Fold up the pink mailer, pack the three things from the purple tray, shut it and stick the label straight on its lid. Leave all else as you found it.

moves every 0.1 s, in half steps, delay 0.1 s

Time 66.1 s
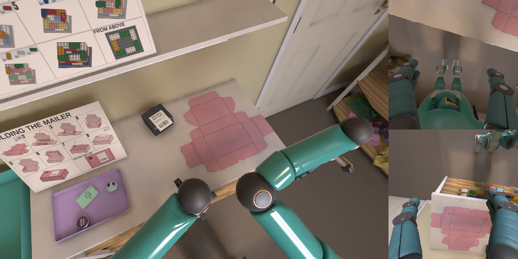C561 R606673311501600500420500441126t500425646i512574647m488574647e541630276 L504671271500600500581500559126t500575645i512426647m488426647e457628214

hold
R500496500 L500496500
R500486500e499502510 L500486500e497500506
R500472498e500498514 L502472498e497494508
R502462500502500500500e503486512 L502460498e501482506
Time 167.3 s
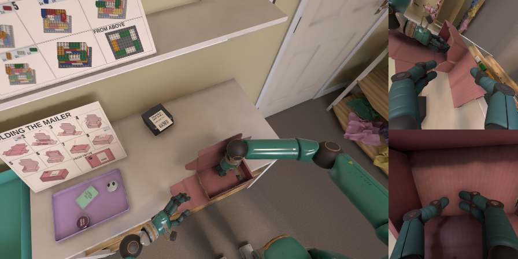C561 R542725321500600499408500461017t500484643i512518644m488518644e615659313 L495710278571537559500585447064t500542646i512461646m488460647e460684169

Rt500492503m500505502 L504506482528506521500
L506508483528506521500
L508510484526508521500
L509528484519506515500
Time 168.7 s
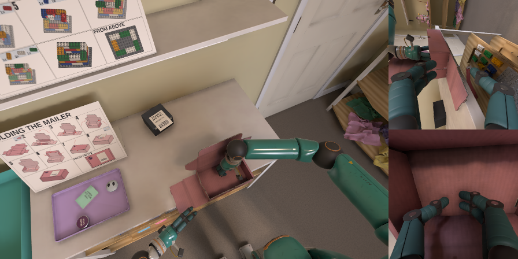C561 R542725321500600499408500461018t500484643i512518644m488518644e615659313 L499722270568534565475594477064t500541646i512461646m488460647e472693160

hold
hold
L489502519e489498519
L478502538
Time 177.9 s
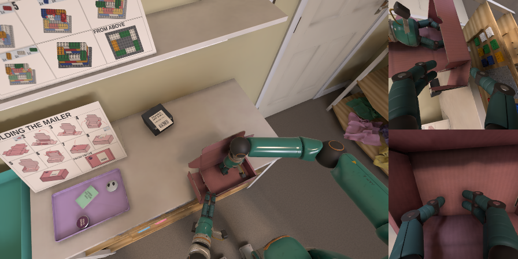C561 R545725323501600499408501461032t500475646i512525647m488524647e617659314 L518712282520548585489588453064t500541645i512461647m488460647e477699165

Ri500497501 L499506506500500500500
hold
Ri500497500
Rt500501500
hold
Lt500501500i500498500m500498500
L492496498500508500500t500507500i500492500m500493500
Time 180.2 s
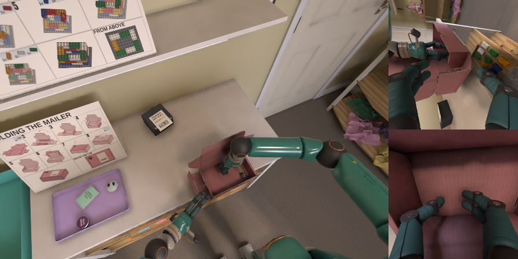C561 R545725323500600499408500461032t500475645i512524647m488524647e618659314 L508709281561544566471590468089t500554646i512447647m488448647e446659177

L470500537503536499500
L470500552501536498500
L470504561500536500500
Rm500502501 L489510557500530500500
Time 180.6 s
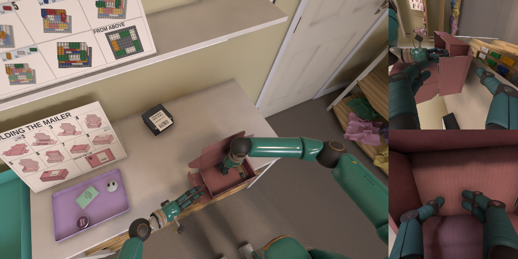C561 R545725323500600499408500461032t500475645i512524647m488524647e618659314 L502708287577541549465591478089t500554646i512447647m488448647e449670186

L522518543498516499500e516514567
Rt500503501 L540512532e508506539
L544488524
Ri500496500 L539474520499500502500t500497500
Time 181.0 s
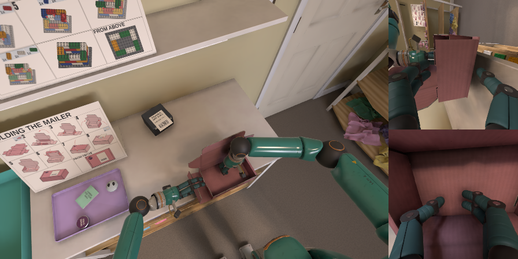C561 R545725323500600499408500461032t500475646i512525647m488524647e618659314 L507710297583541537463591483090t500554646i512447647m488448647e453673203

L535480520498500504500t500491500i500504500m500504500
L531492519498500504500t500483500i500510500m500510500
L526498514498500504500t500490500i500506500m500506500
L517500510497500505500t500496500i500502500m500501500
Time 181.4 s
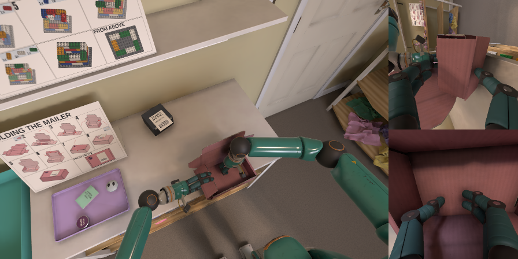C561 R545725323501600499408500461032t500475646i512525647m488524647e617659314 L513706300582543537460590482080t500548646i512451647m488451647e453672206

L508504506497500505500t500498500i500501500m500501500
Rt500502500 L500508504497500505500t500497500i500502500
L499510502496500505500t500495500i500504500m500504500
L499510502496500505500t500494499i500506499m500506499
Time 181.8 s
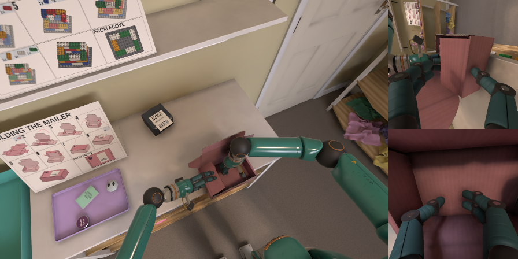C561 R545725323501600499408501461032t500475646i512525647m488524647e617659314 L516707301580548536456588481071t500543646i512454647m488454647e453671208

L500508504497500505500
Ri500495500 L500508504497500505500t500495500i500505500m500505500
L499508502497500505500t500495500i500505500m500505500
Ri500495499m500502500 L499508502497500505500t500495500i500505500m500505500
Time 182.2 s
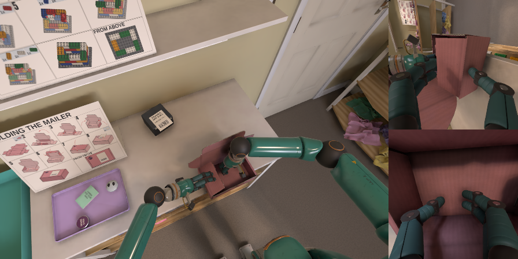C561 R545725323501600499408500461032t500475646i512524647m488524647e618659314 L515708301578552535453585479060t500537645i512460646m488460646e452669209

Lt500503500i500501500m500502500
Lt500505501
Rt500502500i500497500m500501501 Li500499500m500499500
Rt500501500i500499500 Lt500503501
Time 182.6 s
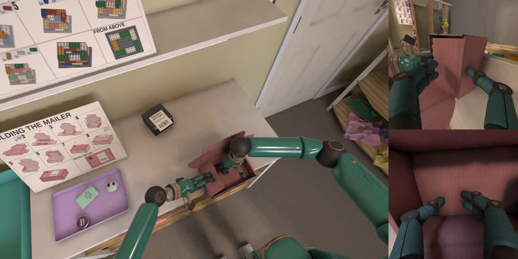C561 R546725323501600499408501461030t500476645i512521646m488525646e617659314 L515709301577554534451584478056t500537645i512463646m488464646e452668209

Lt500502500
Ri500501501 Lt500501500i500503500m500503500
Rt500501501i500502501m500500502 L503502503498500504500t500494499i500504500m500504500
L506504505496500509500t500493499i500504500m500504500
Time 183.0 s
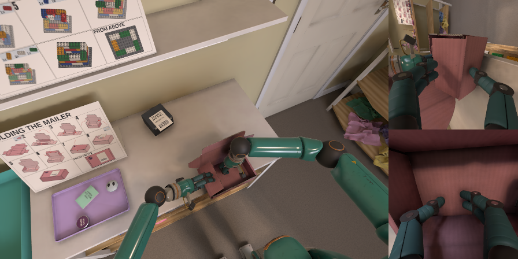C561 R545725323501600499408501461030t500475645i512520646m488525646e618659314 L515709301577554534451584478059t500540646i512463646m488463646e452668209

Ri500503501 L513506506490502517500t500493499i500503499m500503499
Ri500504501 L515508507486502526500t500493499i500503499m500504499
Ri500505501 L512510508481500537500t500494500i500503500e498444552
Rm500500502 L512514508480500544500t500494500i500503500m500503500e507440562
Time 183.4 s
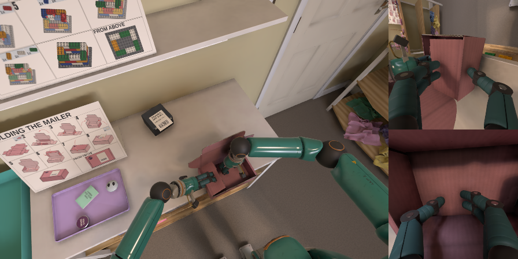C561 R545725323501600499408500461030t500475645i512521646m488524646e618659314 L517711302566569529437572472048t500534645i512468646m488469646e451659218

Rt500501501i500505501 L512518508480500544500t500495500i500503500m500503500
L510520507479500541500t500496500i500503500m500503500
Ri500504501 L508522506482500536500
L505520504487500529500t500496500i500503500m500504500
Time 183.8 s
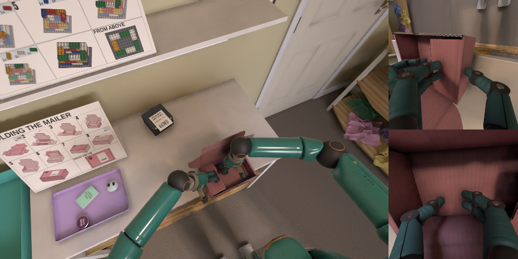C561 R545725323501600499408500461032t500475645i512524646m488524647e618659314 L518714302540590517418544463042t500530645i512471646m488471646e456651231

L501518503489500524500t500495499i500503500
L499518502490500517500i500503500
L499518502491500516500t500496500i500503500m500503500
L497518501493500516500i500503500m500503500
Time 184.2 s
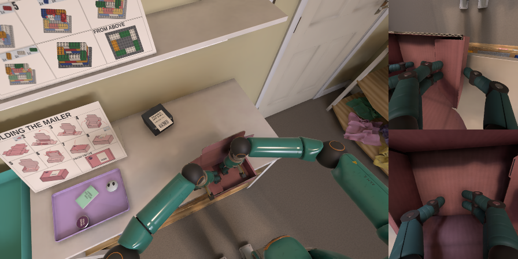C561 R545725323500600499408500461032t500475645i512524646m488524647e618659314 L518716302526596511412528461036t500527644i512473646m488474646e459649236

L499520502492500518500t500497500i500503500m500503500
Rm500500501 L499524502488500521500t500497500i500503500m500503500
L501530503487500525500t500497500i500503500m500503500
L501532503486500526500i500503500m500503500
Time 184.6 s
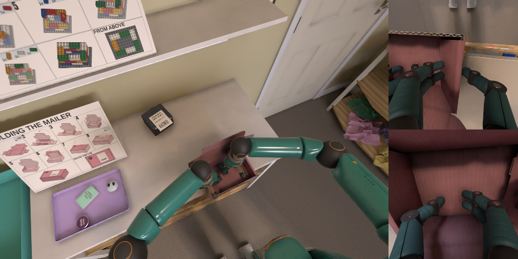C561 R545725323500600499408500461032t500475645i512524646m488524647e618659314 L517719302513599505410514460031t500525645i512476646m488476645e463648242

Rt500500501i500503501 L496522500489500519500t500496499i500504500m500504500
L492510498497500507500t500495499i500504500m500504500
Rm500499501 L488504497t500494498i500505499m500505499
L486502496t500494499i500506499m500506499
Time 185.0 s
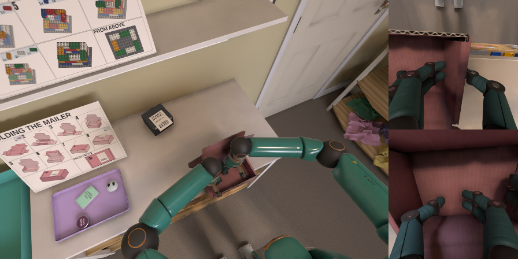C561 R545725323500600499408500461032t500475645i512524647m488525647e618659314 L517723302499600499409499459026t500522644i512478646m488478646e469648248

L488502497501500494500t500495499i500508498m500509498
L490502498504500486500i500510497m500510497
L492502498507500484500t500495499i500512497m500512497
L490500498507500484500t500494498i500512496m500513496
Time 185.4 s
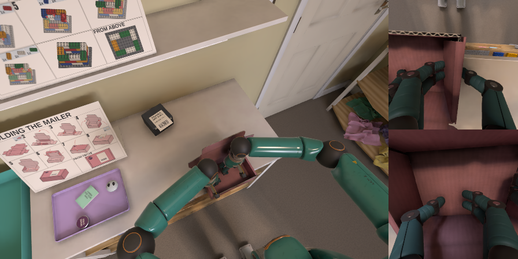C561 R545725323500600499408500461032t500476645i512524647m488525647e618659314 L516723301505600501409505459023t500518644i512477646m488478646e466649245

Rt500499501 L490500498507500484500t500494498i500513496m500514496
L491500500505500485500t500493498i500513496
L491500500502500490500i500514496m500514496
Rm500498501 Lt500492497m500515495
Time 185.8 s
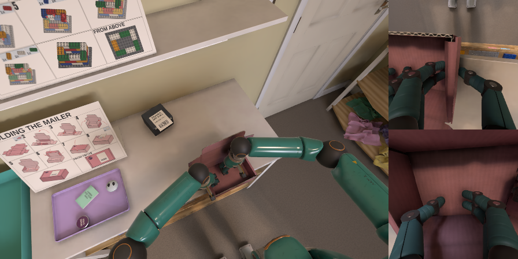C561 R545725323500600499408500461032t500475646i512524647m488525647e618659314 L516723301517598507410518460021t500517644i512479646m488479646e461650239

Lt500491497i500515495
L494502499499500502500t500490496i500516494m500516494
L496504500494500513500e511486520
L497504501488500525500t500489496i500517494m500517494
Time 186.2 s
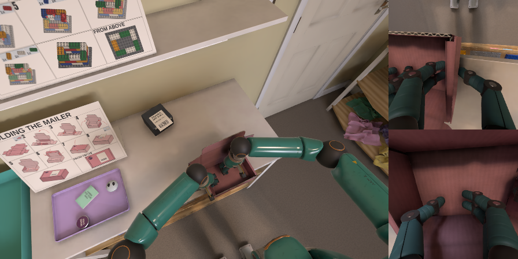C561 R545725323500600499408500461032t500475646i512524647m488524647e618659314 L516722301518598507410519460020t500516644i512479647m488479647e461651239

Rt500499501 L497506501484500530500t500488495m500517494
L497508503484498530500t500487494i500517494m500517494
Rm500498500 L494510499491498520500t500485493m500517494
L492510498496500509500t500483492
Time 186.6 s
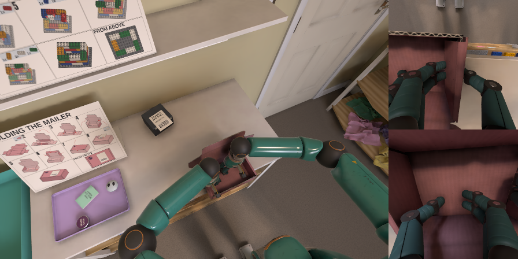C561 R545725323500600499408500461032t500475646i512524647m488524647e618659314 L517722302497600498409496460020t500519645i512481645m488482645e470647249

Ri500502501 Lt500482492
Lt500484493i500513496m500514496
Lt500485493m500513496
Lt500486494i500511497m500512497
L489508499499500497500
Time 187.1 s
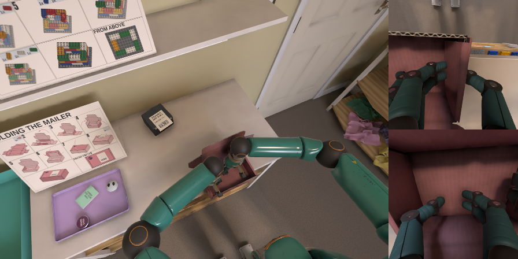C561 R545725323500600499408500461032t500475645i512524647m488524647e617659314 L517722302496600498409495460020t500519645i512481645m488482645e470647249

L491508500502500492500t500487495m500511497
hold
Lt500488495i500510498
Rt500499501
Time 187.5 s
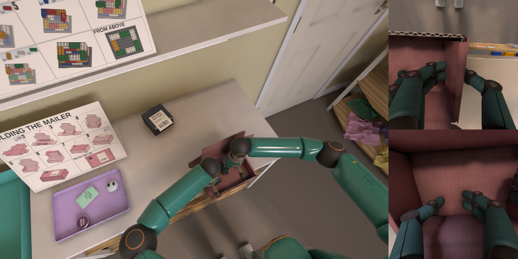C561 R545725323501600499408500461032t500475645i512524647m488524647e617659314 L516722302500600499408500460020t500519645i512481645m488481645e468647247

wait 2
Lt500481492i500516495m500516495
L494508499t500478489i500519493m500519493
Lt500477488
Lm500519493
L492506498502498496500
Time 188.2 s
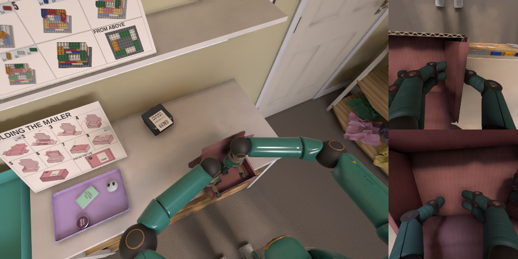C561 R545725323501600499408500461032t500475645i512524647m488524647e617659314 L516722302500600499408500460019t500518644i512482645m488482645e468647247

Ri500502502 L490504498507498485500
L487502499508500477500
L489498499509500476500
L492496498508500482500t500480491i500519493m500520493
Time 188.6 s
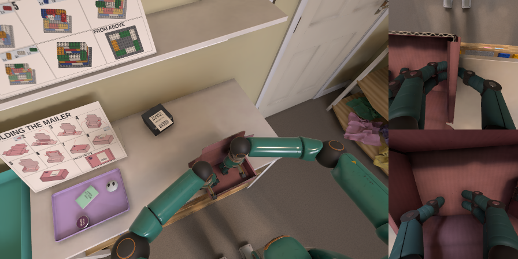C561 R545725323501600499408500461032t500474646i512524647m488524647e617659314 L515723301514599505410515460011t500513642i512485645m488485645e462650240

L496494500504500491500
L498494504t500483492i500514495m500515494
L498494504501500498500i500515494m500516493
Ri500503501m500499500 Lt500482491
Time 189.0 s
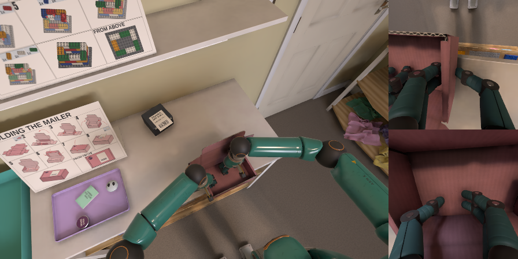C561 R545725323501600499408500461032t500474646i512523647m488523647e618659314 L515723301518598507410519460004t500510642i512489644m488489644e460650238

L497496501t500481490i500516493m500517492
hold
Rm500499500
hold
Rm500499500
Ri500503501
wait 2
Rm500499501 L501498503496500509500
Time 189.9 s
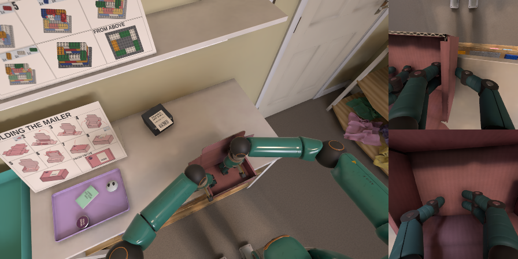C561 R545725323501600499408500461032t500475645i512524646m488524646e617659314 L515722301518598507410520460004t500510643i512489645m488489645e460650238

L501500503492500518500
L503500503490500522500
L503502503489500524500
L503504503489500524500
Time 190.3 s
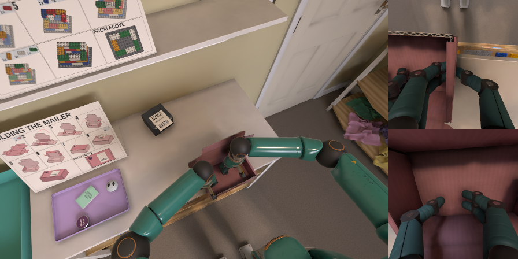C561 R545725323501600499408500461032t500475645i512524646m488524647e617659314 L515722301503600501409503459003t500511643i512490645m488490645e466648245

L501504503488500521500
L499504502492500512500
Rt500500501i500503502m500500501 Lt500484492i500512495m500513494
Lt500494498i500504499m500504499
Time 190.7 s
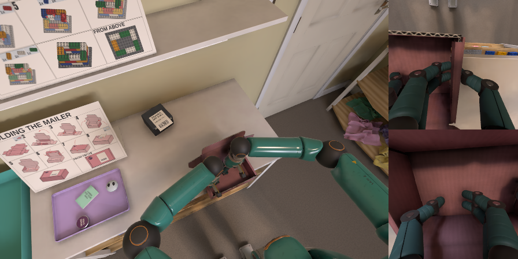C561 R545725323501600499408500461032t500475645i512524647m488524647e617659314 L515722301493600496409492460003t500511643i512490644m488490644e470647249

Lt500501500i500499500m500499500
Lt500502500i500498500m500498500
Lt500502499i500498500m500498500
hold
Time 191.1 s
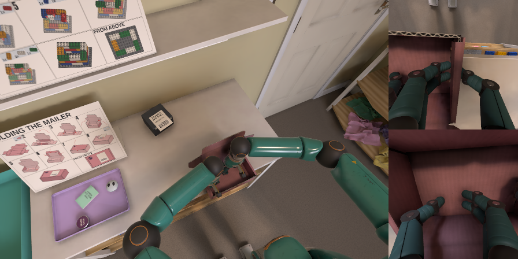C561 R545725323500600499408500461032t500475646i512524647m488524647e618659314 L515722301493600496409492460008t500513644i512488645m488488645e470647249

Li500499500m500499500
Ri500503501
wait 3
L500502504503500493500
Rm500500501 L499502506506500487500
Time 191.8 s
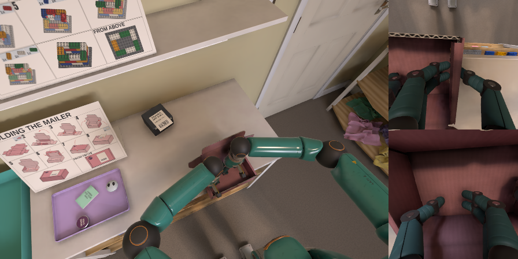C561 R545725323500600499408500461032t500475646i512524647m488524647e618659314 L515723301494600496409493460010t500514643i512487645m488487645e470647249

Rm500499500 L500502504504500491500
Rm500499500
Rm500501500 Lt500501501i500499500m500499500
Rm500500501
Rm500500501
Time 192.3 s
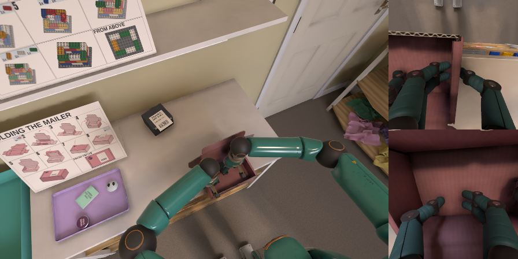C561 R545725323501600499408500461032t500475645i512524647m488524646e618659314 L515723301499600499409499459012t500515644i512486645m488486645e468648247

Rm500499500
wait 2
Rt500499500
L498504504
hold
Rm500500501
Rt500500501
hold
L499500502t500506501i500493501m500493501e499492502
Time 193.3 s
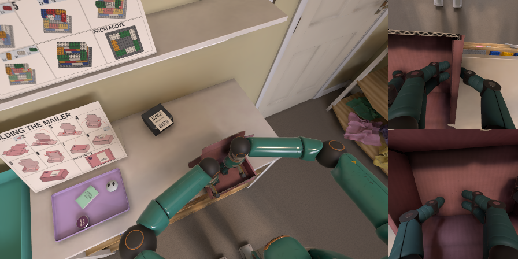C561 R545725323500600499408500461032t500474645i512524646m488524646e618659314 L515723301499600499409499459012t500515644i512486645m488486645e468648247

Ri500503502 L499498502t500507501m500492501
Rt500500502 L499494502t500507501i500493501m500493501
L499492502i500496501m500496501
L498476504t500503501
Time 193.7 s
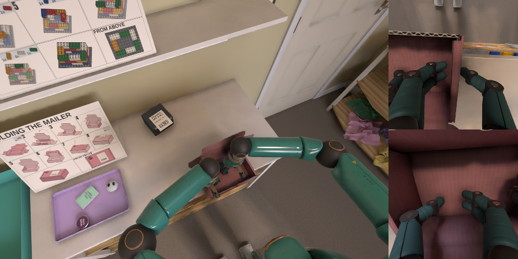C561 R545725323500600499408500461032t500475645i512524647m488524647e618659314 L515722301499600499409499459026t500522645i512479646m488479646e468646247

L497450503
L495436502
L490440498i500499500
L483462494
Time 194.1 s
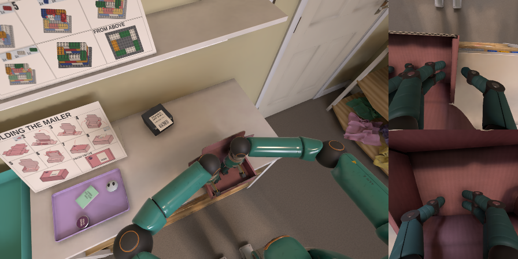C561 R545725323501600499408500461032t500475646i512524647m488524647e618659314 L515712301499600499409499459029t500524646i512478646m488478646e466642247

L475490493
Rt500499501 L477510492
L486516496
L496516500
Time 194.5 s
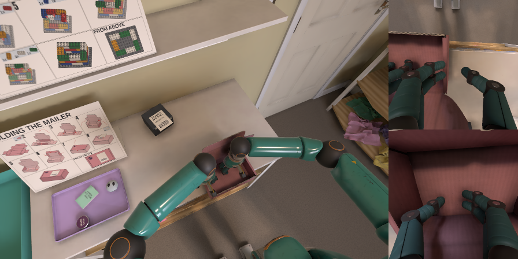C561 R545725323501600499408500461032t500475646i512524647m488524647e617659314 L510708299499600499409499459030t500524646i512477646m488477646e463639244

L497522501
Ri500502501 L496522500
Li500500501
L494520499m500499502
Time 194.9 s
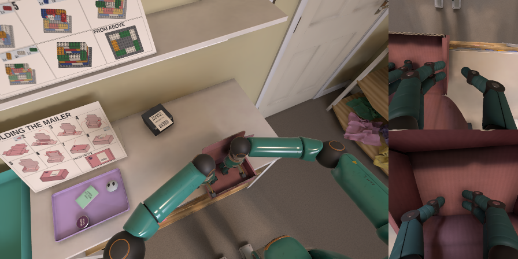C561 R545725323501600499408500461032t500475646i512524647m488524647e617659314 L511709299500600500409500460029t500524646i512477646m488478645e463640243

Li500500502
Rt500498500 Lm500498502
Rm500499500 Li500499502
Lm500497502
Rt500499501 L491508500496496500500t500495500i500499501m500503501
L487488499495492497500
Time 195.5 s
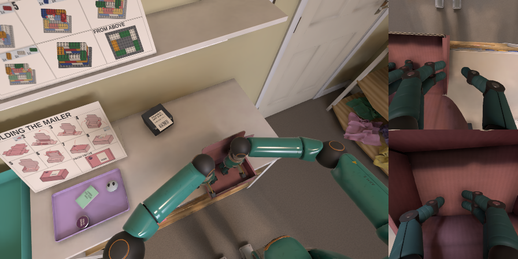C561 R545725323500600499408500461032t500474645i512524646m488524646e618659314 L511708299501600500409501459029t500524646i512477646m488478646e462640243

L484478497492482488500t500498500i500502500m500501500
Rm500500501 L476476495489468475500t500495498i500507498m500508497e477494469
Rt500499502 L472486494487460466500t500489496i500512497m500510497e472504461
L471490496488458464500t500499500i500503500m500502500
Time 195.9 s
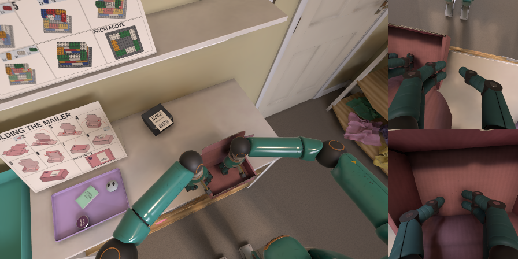C561 R545725323500600499408500461032t500475645i512524646m488524646e618659314 L507704298515599495418509443020t500518645i512480646m488481646e459639239

L472492494488458464500t500499500i500501500m500500501
L470492493486458463500t500506502i500497501
L471492496486458463500m500499501
L471492500488460464500t500503501
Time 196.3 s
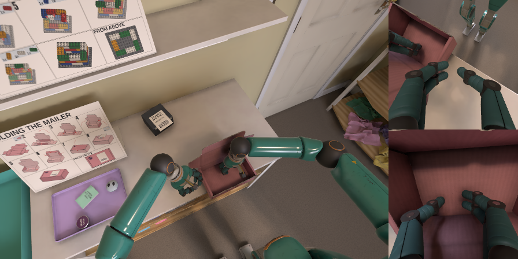C561 R545725323501600499408500461032t500475646i512524647m488524647e618659314 L502701296543590495446522419017t500517645i512483646m488483646e453642229

L472494509488460464500
L473494525488458464500
Rt500499501 L473496534488458464500
L473496534488458464500e501522489
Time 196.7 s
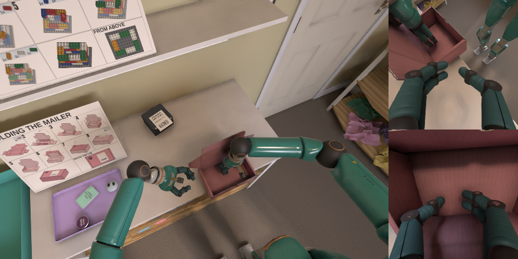C561 R545725323501600499408500461032t500475646i512524647m488524647e617659314 L496699299566575506480524405020t500519645i512482646m488482647e450647222

L474498532486458463500e501522489
L474498532488460464500
L477500531488460464500
L477496531488458464500
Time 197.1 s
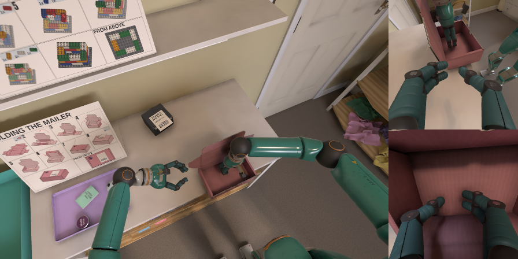C561 R545725323501600499408500461032t500475646i512524647m488524647e617659314 L492697306580556523517515403020t500519645i512482646m488482647e450653220

L477500536489460466500
L479504545491468472500
L497510556493478481500
L527516561497490492500e531528543
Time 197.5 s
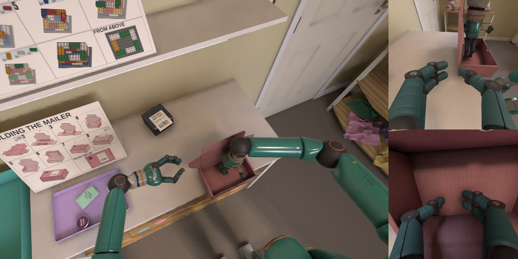C561 R545725323501600499408500461032t500475646i512524647m488524647e617659314 L487696315582539541544501410020t500519645i512482646m488482647e452659218

L541514545
L535506516
L524502487
L517504468
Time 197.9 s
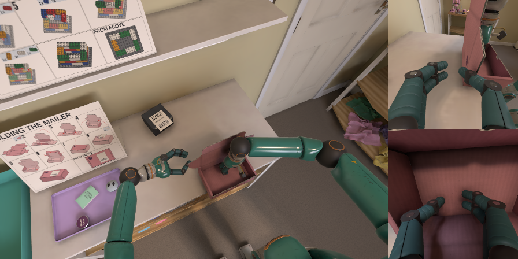C561 R545725323501600499408500461032t500475646i512524647m488524647e617659314 L495698320582538543546500411019t500519645i512482646m488482647e455663222

L520502465
L528500467
L533500471
L533502480t500502501
